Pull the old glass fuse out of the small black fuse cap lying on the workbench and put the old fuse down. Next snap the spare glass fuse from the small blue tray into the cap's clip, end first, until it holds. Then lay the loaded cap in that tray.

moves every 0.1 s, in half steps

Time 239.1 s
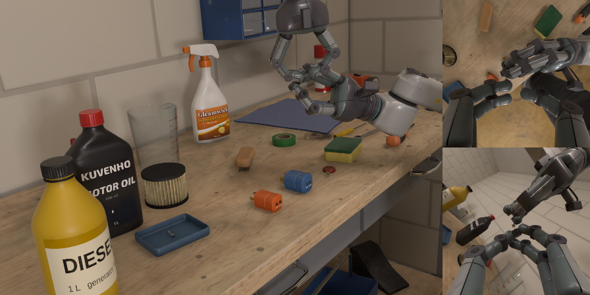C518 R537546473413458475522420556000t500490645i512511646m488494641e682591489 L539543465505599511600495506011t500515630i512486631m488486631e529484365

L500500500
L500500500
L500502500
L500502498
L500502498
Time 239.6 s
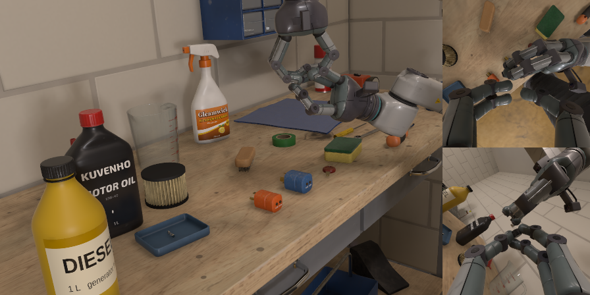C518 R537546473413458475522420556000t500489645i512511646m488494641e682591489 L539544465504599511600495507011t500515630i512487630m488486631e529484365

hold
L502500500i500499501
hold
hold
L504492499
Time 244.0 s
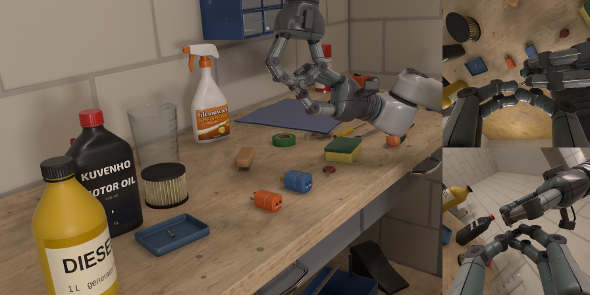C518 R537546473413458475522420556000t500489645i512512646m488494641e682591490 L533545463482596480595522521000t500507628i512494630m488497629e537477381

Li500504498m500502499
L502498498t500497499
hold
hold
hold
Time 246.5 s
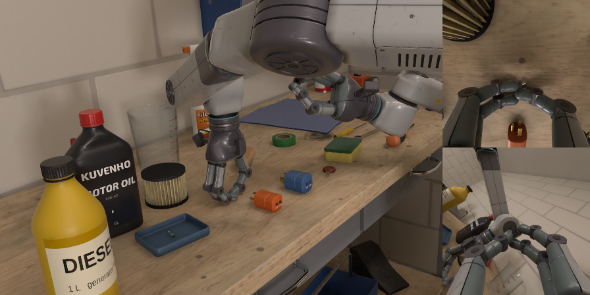C518 R537546473413458475522420556000t500489645i512512646m488494641e682591489 L500601466500600500568500574000t500507629i512495630m488497630e526510380

hold
hold
hold
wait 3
Lt500499500i500501500
Lt500499500i500501500
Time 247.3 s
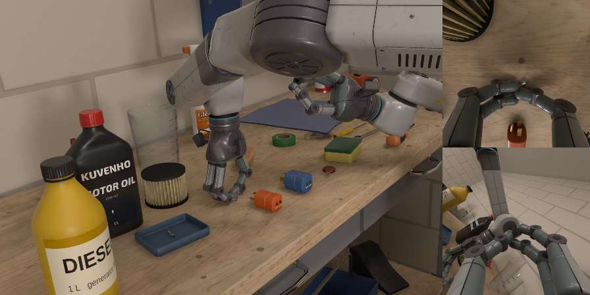C518 R537546473413458475522420556000t500489645i512512646m488494641e682591489 L500600466500600500568500573000t500507629i512495631m488497630e526510381

Lt500501500i500499500m500499500
Lt500502500i500498500m500498500
L502498500t500503500i500497500m500497500
Lt500503500i500496500m500496500
Lt500507500i500491500m500491500
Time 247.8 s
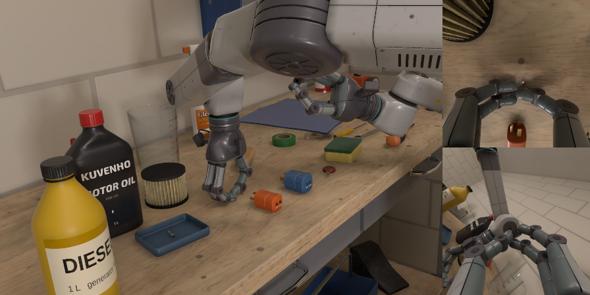C518 R537546473413458475522420556000t500489645i512512646m488494641e682591489 L500600466500600500568500573001t500510629i512492630m488493630e526510381

Lt500508500i500491500
Lt500508500i500494500m500494501
Li500499500
Lt500503500
Lt500500501
L504484499t500497500
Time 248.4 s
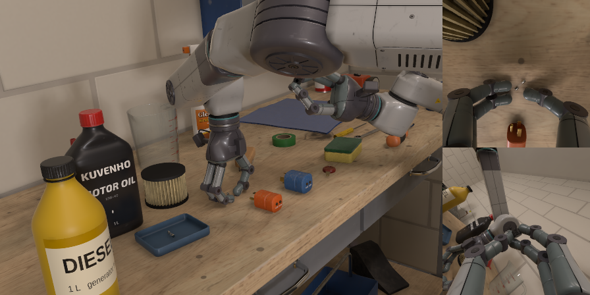C518 R537546473413458475522420556000t500489645i512512646m488494641e682591489 L500601466500600500568500573016t500519629i512486630m488487630e526510381

L504464499i500501500m500501500
L500436498t500495498i500503499m500503499
L497414492500502500500t500498500i500500501m500499500
L487410474500510500500m500499500e498460476
L468426447500520500500i500499501e492468457
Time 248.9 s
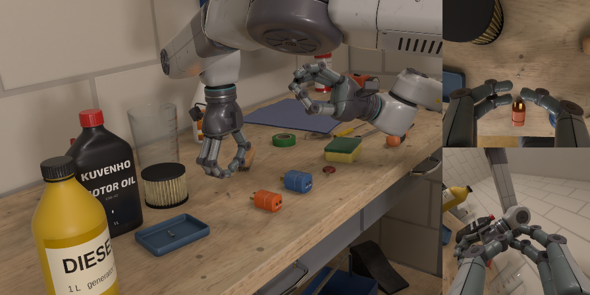C518 R537546473413458475522420556000t500489645i512512646m488494641e682591489 L499585464500600500570500571011t500515629i512487631m488487630e526502376

L449454424500526500500e488482443
L439476410500532500500
L438492406498534500500
L438494408498534500500
L441498411500534500500e490524437
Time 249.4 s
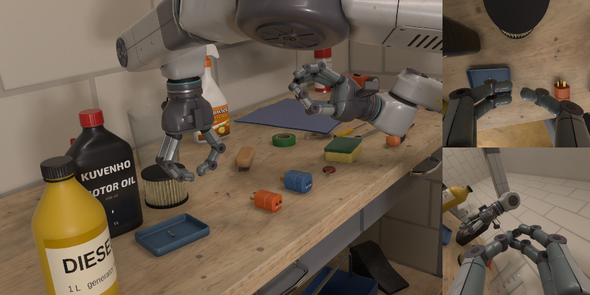C518 R536546473413458475522420556000t500489645i512512646m488494641e682591489 L483579442500600500587500549011t500515629i512486631m488486631e523500358

L446508416500532500500e492526447
L459524434498524500500e494526469
L477540462498514500500
L493550485
L499544496500502500500
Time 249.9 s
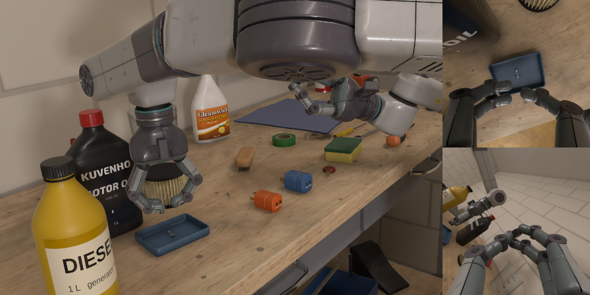C518 R536546473413458475522420556000t500489645i512512646m488494641e682591489 L474587428500600500594500533011t500515629i512486631m488486631e521507349

L502528500
L504510501
L504500501500500502500
hold
L504496499
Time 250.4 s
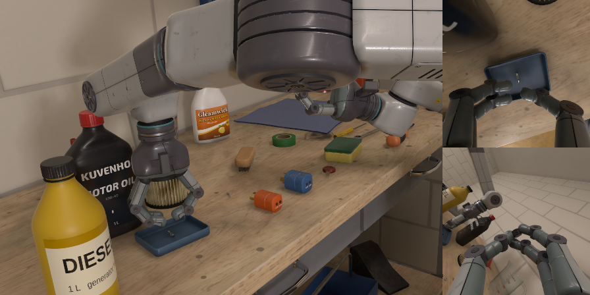C518 R536546473413458475522420556000t500489645i512512646m488494641e682591489 L474591428500600500595500532011t500515629i512486631m488486631e521509350

hold
hold
L506508499500494500500
L510522500500488500500
L510528498500490500500
L508528499
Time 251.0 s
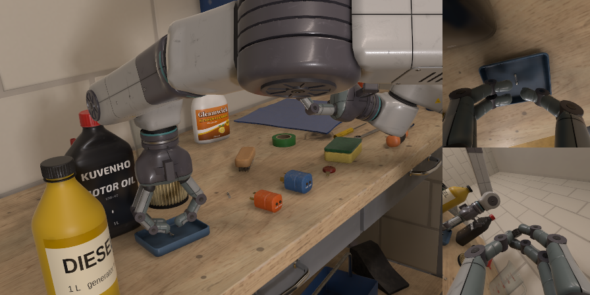C518 R536546473413458475522420556000t500489645i512512646m488494641e682591489 L475595428500600500593500538011t500515629i512486631m488486631e521510350

L504522499
L504516501
hold
L504500499
hold
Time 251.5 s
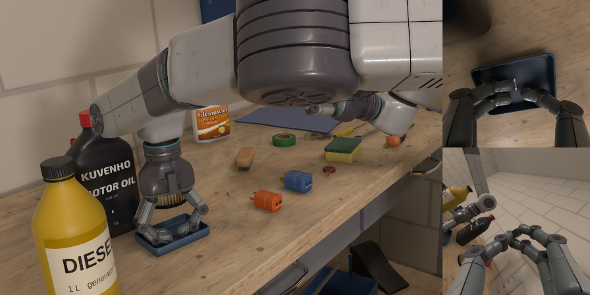C518 R536546473413458475522420556000t500489645i512512646m488494641e682591489 L475599428500600500592500538011t500515629i512486631m488486631e520512350

hold
Lt500495500i500505500m500505500
hold
Lt500495500i500505500m500505500
Lt500496500i500505500m500505500
Lt500497500i500505500m500505500
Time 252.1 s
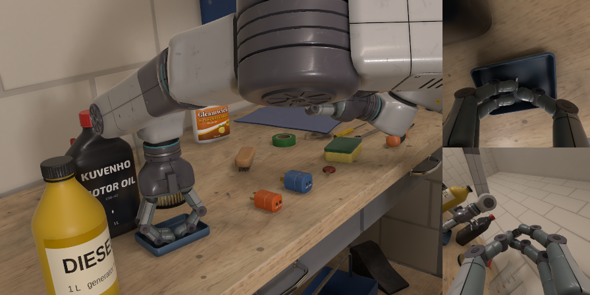C518 R536546473413458475522420556000t500489645i512512646m488494641e682591489 L475599428500600500592500538000t500509629i512492631m488492631e521512350

Lt500496500
L502498500t500500499i500501499m500501499
Lt500498498i500502498m500501499
hold
Lt500497498i500503499m500502499
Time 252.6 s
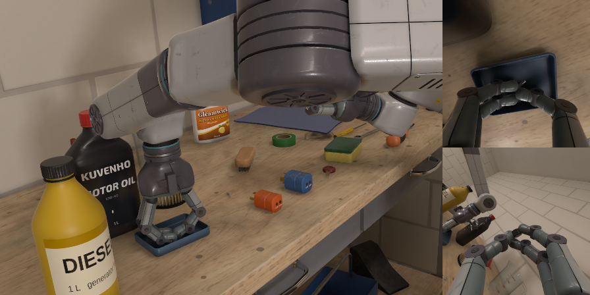C518 R536546473413458475522420556000t500489645i512512646m488494641e682591489 L475600428500600500592500538000t500508629i512494630m488495630e520512350

L504498501t500498499
hold
hold
hold
hold
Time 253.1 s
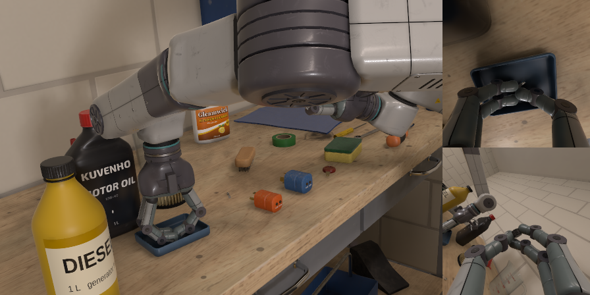C518 R536546473413458475522420556000t500489645i512512646m488494641e682591489 L475600428500600500592500538000t500507629i512495630m488496629e520512350

hold
hold
hold
hold
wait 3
L504482499t500498499
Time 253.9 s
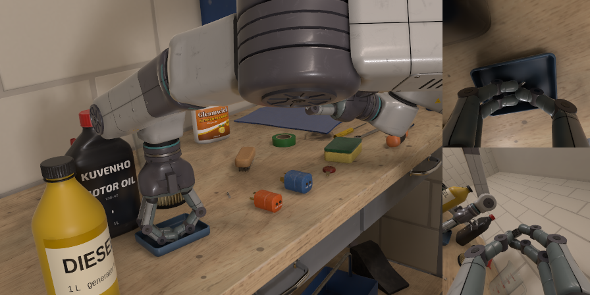C518 R536546473413458475522420556000t500489645i512512646m488494641e682591489 L475600428500600500592500538000t500507629i512495630m488496629e520512350

L504464499
L504438501
L509422502
L527408511496500503500
L548408520495502505500
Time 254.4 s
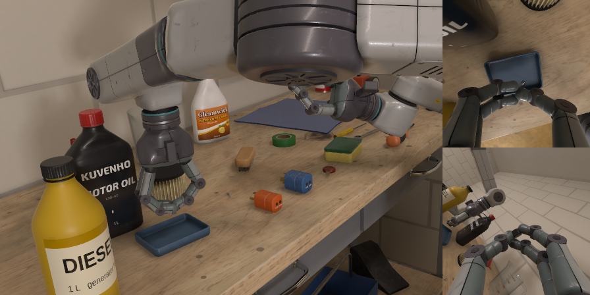C518 R536546473413458475522420556000t500489645i512512646m488494641e682591489 L477584429499600499592501538000t500507629i512495630m488496629e521506348

L571414530493504505500e506452513
L579424532491504506500
L584430535489504508500
L586432535489504508500
L586432535489504506500
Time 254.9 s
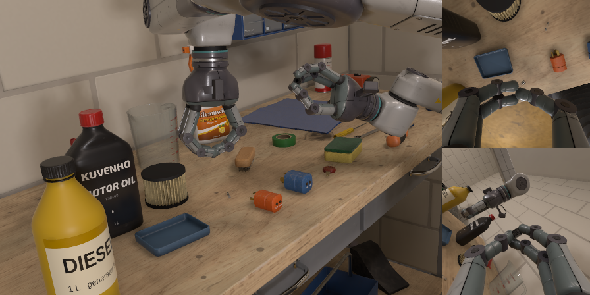C518 R536546473413458475522420556000t500489645i512512646m488494641e682591489 L497565437492599492593510534000t500507629i512495630m488496629e524494351

L586430535491504506500
L586430537491504508500e519456547
L586432535491504508500e524452551
L584434535491504506500
L583438540491502506500
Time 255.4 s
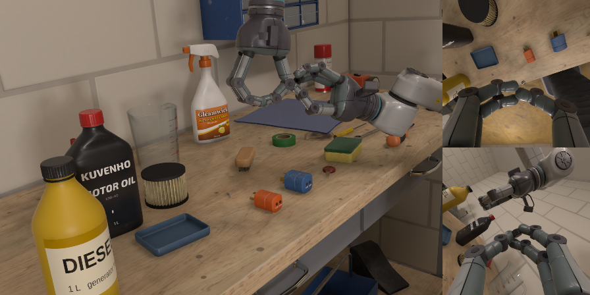C518 R537546473413458475522420556000t500489645i512512646m488494641e682591489 L518547446486598484594519530000t500507629i512495630m488496629e529482362

L572456548493502505500
L561474554494502503500
L544494553
L529504549
L519508539
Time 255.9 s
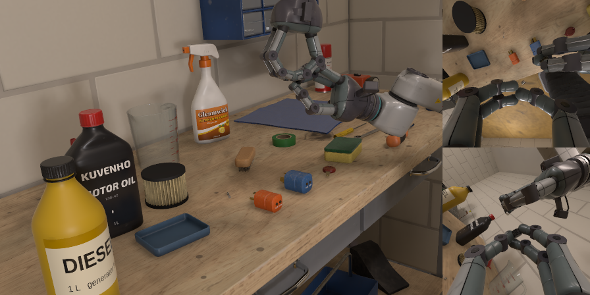C518 R537546473413458475522420556000t500489645i512512646m488494641e682591489 L532542460483596480593522528000t500507629i512495630m488496629e535479377

L515506528
L508502513
hold
hold
L502498498
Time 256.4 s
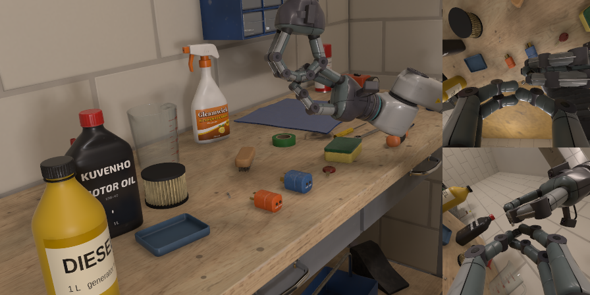C518 R537546473413458475522420556000t500489645i512512646m488494641e682591489 L534543464483597480593522528000t500507629i512495630m488496629e536480381

hold
hold
L502498498
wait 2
Rt500519491i500475487m500494497 L502502502521506492500
L505506505540510485500e465520433
L502506502543510482500
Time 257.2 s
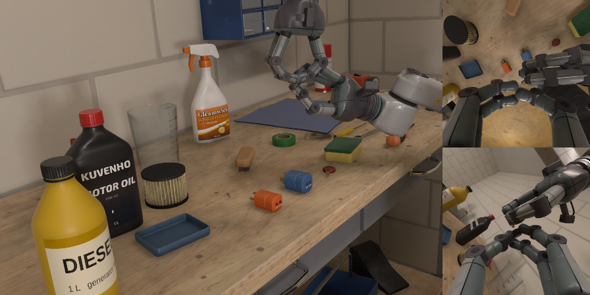C518 R537546473413458475522420556000t500490645i512512646m488494641e682591489 L534544465486598490595516527000t500507629i512495630m488496629e532482374

L502504502536510483500
L503502504521508490500
L503500506
L503500506
hold
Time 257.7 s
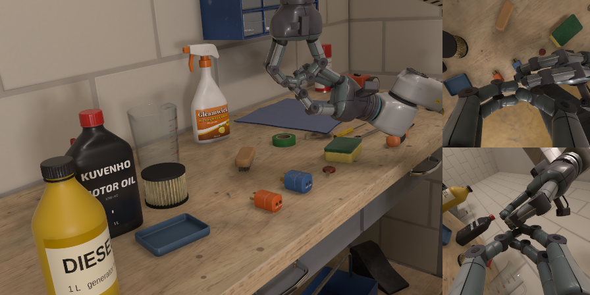C518 R536546473413458475522420556000t500490645i512512646m488494641e682591489 L534546466495599511597502523000t500507629i512495630m488496629e528486366

L502500500
L502500498
L502498498494498503500
L502496500487494506500
L505494503477492510500
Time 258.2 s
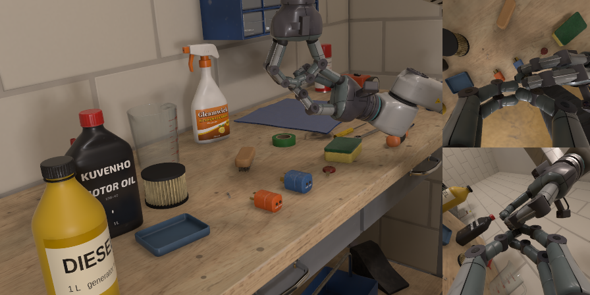C518 R536546473413458475522420556000t500490645i512512646m488494641e682591489 L534546466493600506597505525000t500507629i512495630m488496629e529485369

L509492502470490514500e533474569
L509490502466488516500
L507488503468488516500
L504492501481494510500
L504496497493498505500
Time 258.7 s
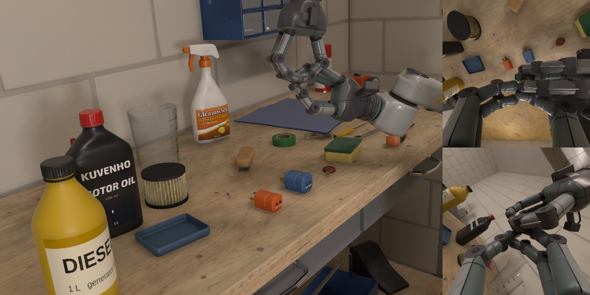C518 R537546473413458475522420556000t500490645i512512646m488494641e682591490 L535544467482597481593523529000t500507629i512495630m488496629e537480384

hold
hold
hold
L502496502
L503498504
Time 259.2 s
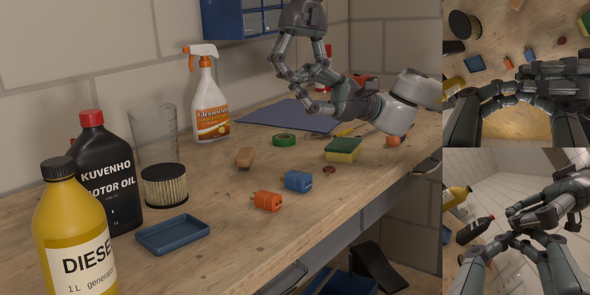C518 R537546473413458475522420556000t500490645i512512646m488494641e682591490 L535544466482596480593524530000t500507629i512495630m488496629e537480384

L505498503500500498500
L504498501
L502498500
L502498500
hold
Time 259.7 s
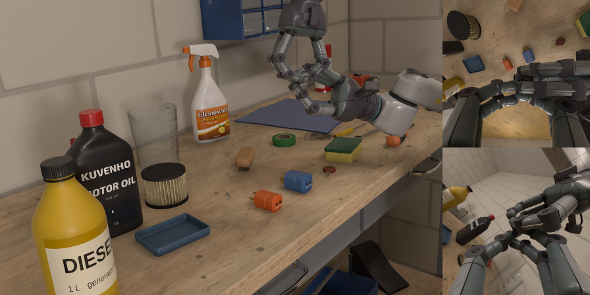C518 R537546473413458475522420556000t500490645i512512646m488494641e682591490 L535545467482596480593523529000t500507629i512495630m488496629e538480385

hold
L501496496
L499496494
hold
hold
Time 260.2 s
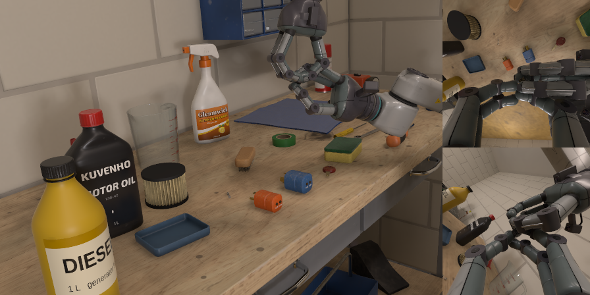C518 R537546473413458475522420556000t500490645i512512646m488494641e682591490 L535544467482596480593523529000t500507629i512495630m488496629e537480385

hold
Rt500515493i500481491m500496497
Rt500505498i500493497m500499499 L504498499
Rt500499500i500501500m500501500
Rt500499500i500501500m500501500
Rt500498500i500501500m500502500
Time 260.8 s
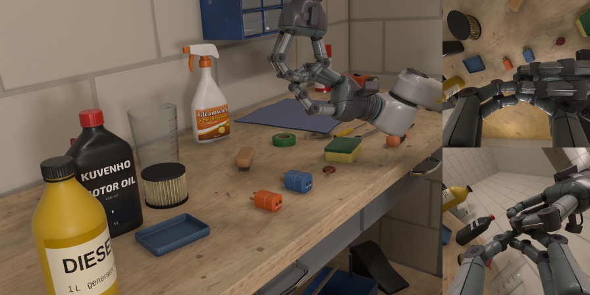C518 R537546473413458475522420556000t500488645i512514647m488495641e682591490 L535544467482596480593523529000t500507629i512495630m488496629e538480385

Rt500498500i500502500m500503501 L499498496
Rt500495500i500505500m500509502 L495494483
R504498497t500489500i500511499m500522504 L488490466
R510502500t500490500i500509500m500522504 L474488446
R519506503t500494500i500504500m500518503 L459496434502500500500
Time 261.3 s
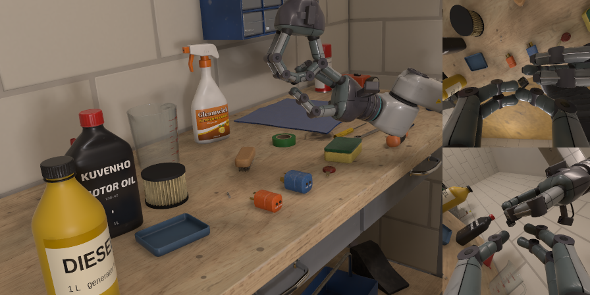C518 R537546473413458475522420556017t500480645i512521646m488508644e683591489 L533544463482596480593523529000t500507629i512495630m488496629e535480379

R523508504 L439514436505498495500e471512432
R525506504m500505501 L424532443507498493500
R525510505 L413544449509496492500
R526510507 L415548457509496494500
R526508507m500501500 L413548459509496494500
